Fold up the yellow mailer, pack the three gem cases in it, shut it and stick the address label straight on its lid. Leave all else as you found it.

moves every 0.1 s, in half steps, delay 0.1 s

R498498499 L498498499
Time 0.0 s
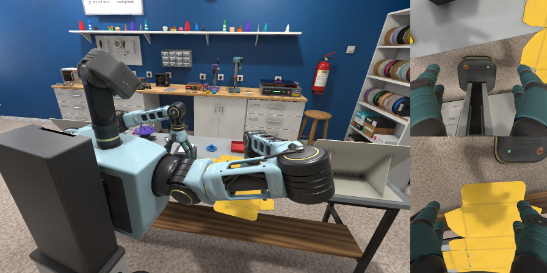C525 R544629402500600500407500537112t519434631i519566631m481566631r481434631e548556328 L470619453500600500593500463112t519566631i519434631m481434631r481566631e397583464

R498494499 L498496499
R498486499e502488501 L498486499e500488500
R497472497e502474501 L497472497e500474500
R497456497e502456501 L496456499e500456500
R496442499e502448501 L496442499e500444500
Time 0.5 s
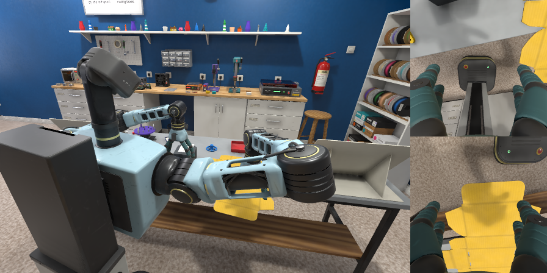C525 R544626402500600500407500537112t519434631i519566631m481566631r481434631e548552328 L470616453500600500593500463112t519566631i519434631m481434631r481566631e397580464

R497428500e500442500 L497430500e503438500
R498432499e500444500 L498432499e503438500
R498436499e500446500 L498438499e503442500
R498442499e502448501 L497444497e500444500
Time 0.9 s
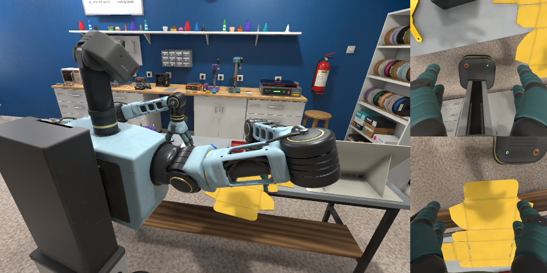C525 R544615402500600500407500537112t519434631i519566631m481566631r481434631e548543328 L470605453500600500593500463112t519566631i519434631m481434631r481566631e397570464

R498444499e502448501 L497444497e500446500
R498446499e502448501 L496446499e500448500
R497448497e502448501 L497446500e500448500
R497446497e502448501 L497448500e500448500
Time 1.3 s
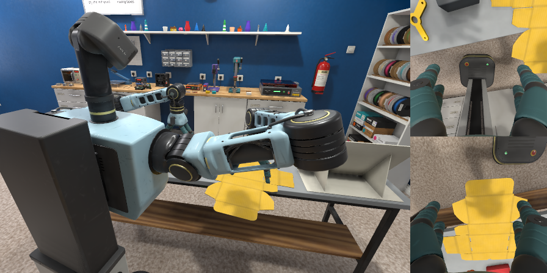C525 R544606402500600500407500537112t519434631i519566631m481566631r481434631e548534328 L470596453500600500593500463112t519566631i519434631m481434631r481566631e397561464

R497444497e502448501 L498444499e501446498
R498442499e502448501 L497444497e501446498
R497446500e502448501 L497446497e500446500
R497448500e503450503 L497448497e500448500
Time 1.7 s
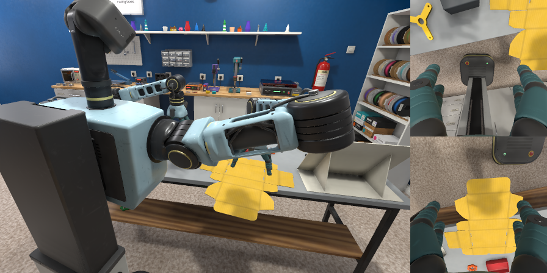C525 R544597402500600500407500537112t519434631i519566631m481566631r481434631e548525328 L470588453500600500593500463112t519566631i519434631m481434631r481566631e397552464

R496450499e503450503 L497452500e500448500
R497456497e503450503 L497458500e500452500
R497468497e503462503 L497470500e500464500
hold
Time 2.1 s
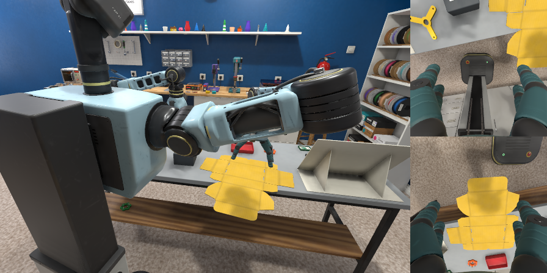C525 R544590402500600500407500537112t519434631i519566631m481566631r481434631e548517328 L470580453500600500593500463112t519566631i519434631m481434631r481566631e397544464

hold
hold
hold
L497498497
L498498490497498497500
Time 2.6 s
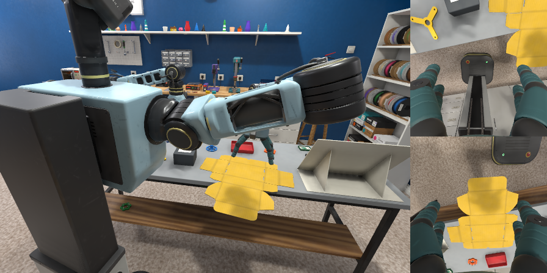C525 R544589403500600500407500537112t519434631i519566631m481566631r481434631e548516328 L470579453500600500593500463112t519566631i519434631m481434631r481566631e397543464

L501502480490496497500e500498500
L502508466481492495500e493494502
L504512447469488493500e490494502
L504512428458482492500e483494505
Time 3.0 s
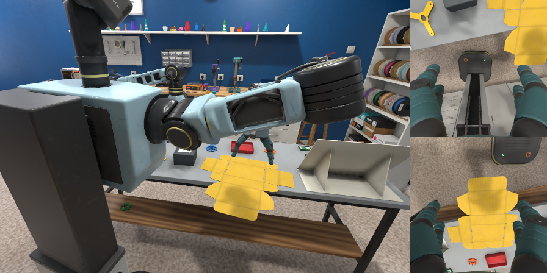C525 R544589402500600500407500537112t519434631i519566631m481566631r481434631e548516328 L471580450502600494594496465112t519566631i519434631m481434631r481566631e396543464

L504506408447474493500e481494505
L504498393434464496500e474490507
Re502504501 L507484383422452499500e469488506
Re502502501 L511468378408438506500e464486507
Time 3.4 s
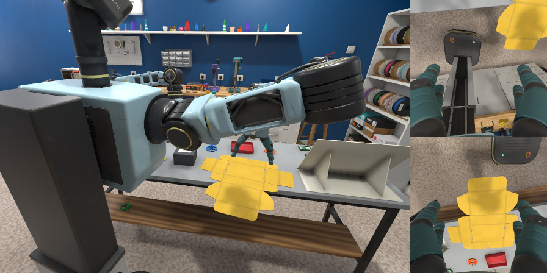C525 R544589402500600500407500537112t519434631i519566631m481566631r481434631e548516328 L472581434508594466597485483112t519566631i519434631m481434631r481566631e392541465

Re502502501 L519448384396426514500e459488506
Re502502501 L529428400386412527500e457488506
Re502502501 L548410431377400535500e453488504
L568392475369388541500e449488503
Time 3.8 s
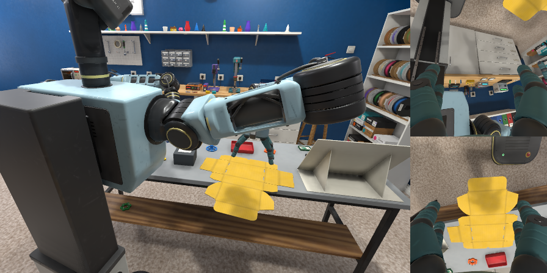C525 R544589402500600500407500537112t519434631i519566631m481566631r481434631e548516328 L476572415525564427595497531112t519566631i519434631m481434631r481566631e386538466

L595376535366376536500e443486500
L608364602371366527500e442484499
L602372664381360520500e440488498
L574398711393358522500e440484495
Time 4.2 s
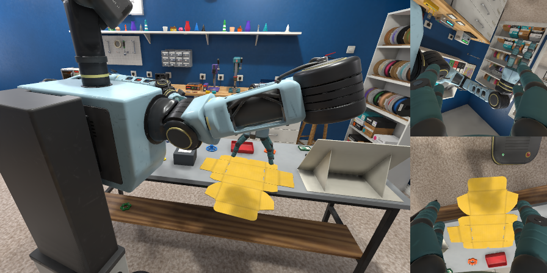C525 R544589402500600500407500537112t519434631i519566631m481566631r481434631e548516328 L493551421571517431554551567112t519566631i519434631m481434631r481566631e377535466

L533446734401358531500
L487500733405362542500e441488491
L440548711408370554500e442492489
L398586675413380564500e443492488
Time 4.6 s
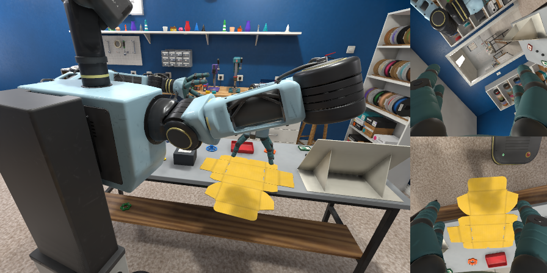C525 R544589403500600500407500537112t519434631i519566631m481566631r481434631e548516328 L500542459599511495493589545112t519566631i519434631m481434631r481566631e367532464

L364610627415394573500e449494487
L340620574420408580500e454490486
L326618525425424584500e460486486
L319604483431438586500e464488487
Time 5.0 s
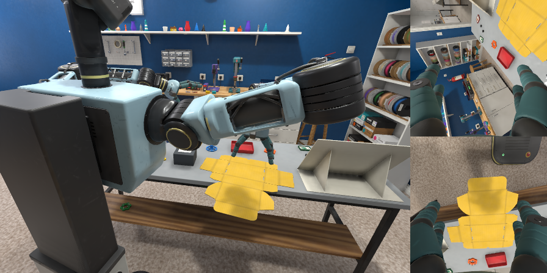C525 R544589403500600500407500537112t519434631i519566631m481566631r481434631e548516328 L478560481577554534448584483112t519566631i519434631m481434631r481566631e358531462

L320584453436452582500
L329562435442462579500
L343540427448474571500
L361522427454482563500
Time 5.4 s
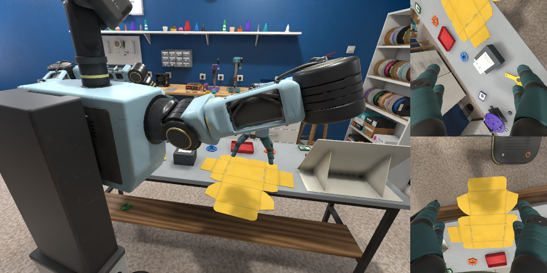C525 R544589402500600500407500537112t519434631i519566631m481566631r481434631e548516328 L449575474536590524430543443112t519566631i519434631m481434631r481566631e352529459

L382508433461488556500
L405500442468492546500
L430494456477496535500
L456494472485498522500
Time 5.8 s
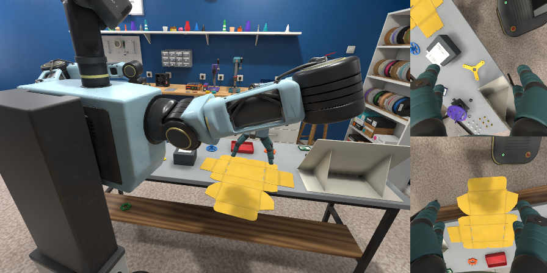C525 R544589402500600500407500537112t519434631i519566631m481566631r481434631e548516328 L430577463507600505427509432112t519566631i519434631m481434631r481566631e349528458

L476496486
hold
L495500496497500503500
hold
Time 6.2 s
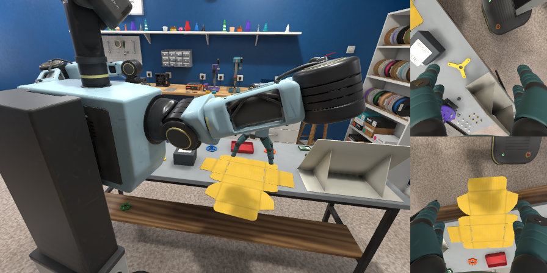C525 R544589403500600500407500537112t519434631i519566631m481566631r481434631e548516328 L426577460501600500427501432112t519566631i519434631m481434631r481566631e349528458

hold
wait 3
L497498497
L495498496
hold
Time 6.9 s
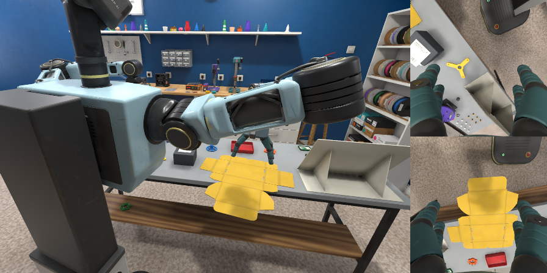C525 R544589403500600500407500537112t519434631i519566631m481566631r481434631e548516328 L426577460500600500427500432112t519566631i519434631m481434631r481566631e349528458

hold
hold
hold
R497500500502502501500
R493502502503504505500e505516497
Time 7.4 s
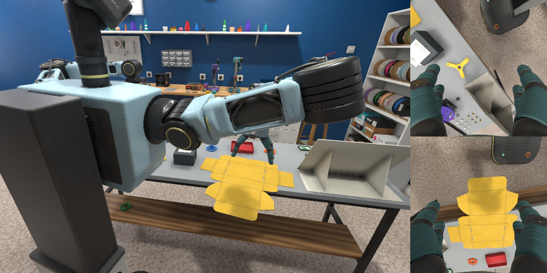C525 R544589403500600500407500537112t519434631i519566631m481566631r481434631e548516328 L425577460500600500427500432112t519566631i519434631m481434631r481566631e349528458

R487504507505508509500e511534493
R479504514509512515500e516554493
R467506525511514522500e521570496
R453506536514514527500e524584509
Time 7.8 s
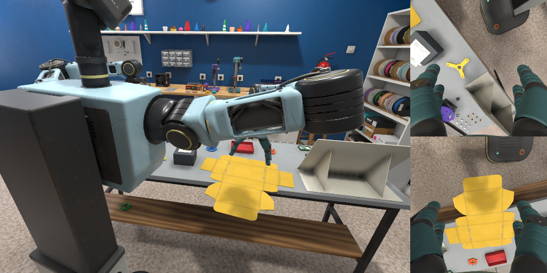C525 R541589405493600504410491542112t519434631i519566631m481566631r481434631e550523327 L425577460500600500427500432112t519566631i519434631m481434631r481566631e349528458

R436506548513510531500e528596523
R417500562512504533500e532600546
R401490572509496530500e533600570
R389480578506488525500e531590599
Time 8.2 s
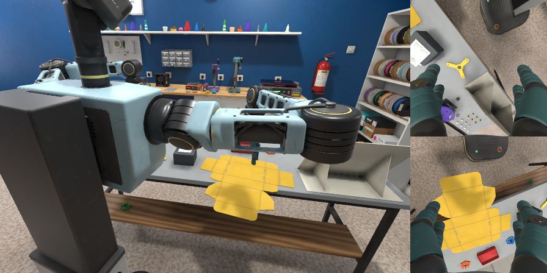C525 R529590414475596511415473545112t519434631i519566631m481566631r481434631e555539333 L425577460500600500427500432112t519566631i519434631m481434631r481566631e349528458

R383472575502482517500e524560620 L497500500
R380466570498476506500e517528635
R386460559495474493500e507494644
R397458545494474482500e498468640
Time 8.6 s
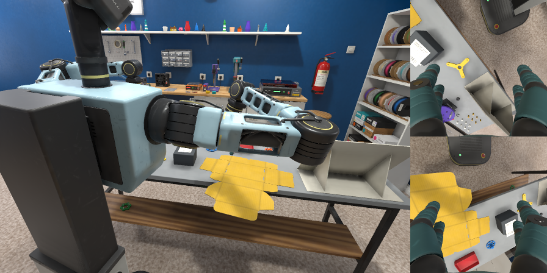C525 R510585426468595507412468535112t519434631i519566631m481566631r481434631e558546353 L425577460500600500427500432112t519566631i519434631m481434631r481566631e349528458

R413460535496476473500e487448628 Le500500500
R432466525495478468500e479436612
R451470517498484465500e472432596
R467476509498488465500e472432573
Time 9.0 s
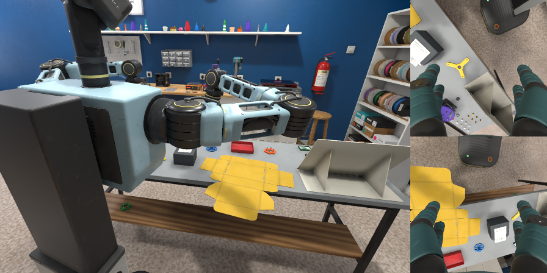C525 R497579431484599501404485524112t519434631i519566631m481566631r481434631e555537373 L425577460500600500427500432112t519566631i519434631m481434631r481566631e349528457

R479480507499492469500e475442554
R487486503500496477500e480454535
R494490501500498487500e487472520
hold
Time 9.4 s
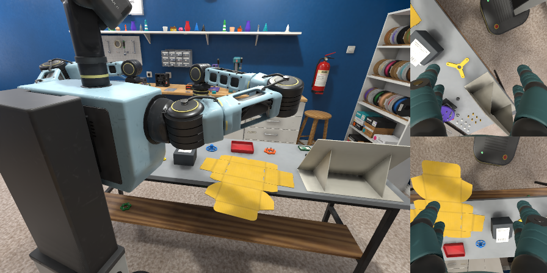C525 R495577432499600500402499521112t519434631i519566631m481566631r481434631e551529380 L425577460500600500427500432112t519566631i519434631m481434631r481566631e349528457

hold
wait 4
R498498496
hold
hold
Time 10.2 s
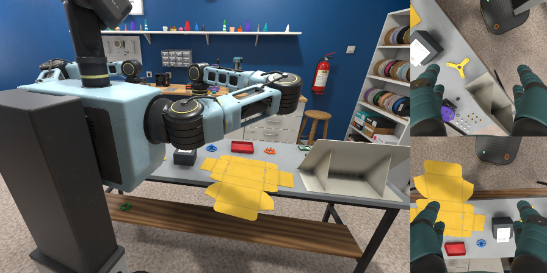C525 R495577432500600500402500521112t519434631i519566631m481566631r481434631e551528380 L425577460500600500427500432112t519566631i519434631m481434631r481566631e349528457

hold
hold
B500503501
B499509502
B498517504
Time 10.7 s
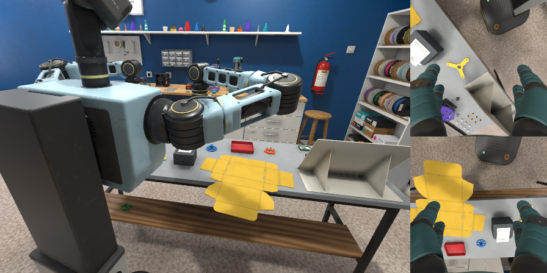C525 R494577432499600500402499520112t519434631i519566631m481566631r481434631e550528381 L424577460500600500427500431112t519566631i519434631m481434631r481566631e347528458

B498525505
B497532507
B496539508
B495545510
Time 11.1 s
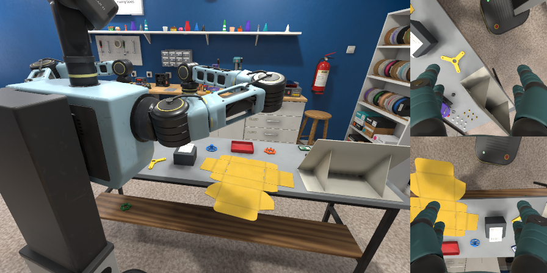C525 R480577437500600500402500519112t519434631i519566631m481566631r481434631e537528387 L410577464500600500428500430112t519566631i519434631m481434631r481566631e334528459

B495550511
B495555512
B494560513
B493565514
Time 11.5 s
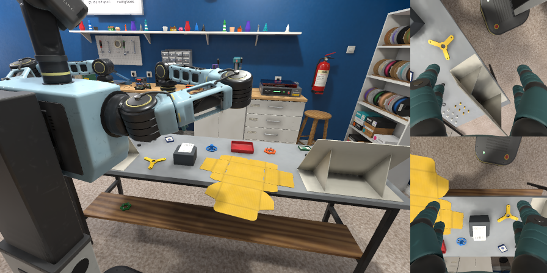C525 R457577445499600500401499515112t519434631i519566631m481566631r481434631e515528396 L386577469500600500431500428112t519566631i519434631m481434631r481566631e309528462

B493568515
B493570516
B493572516
B492573516
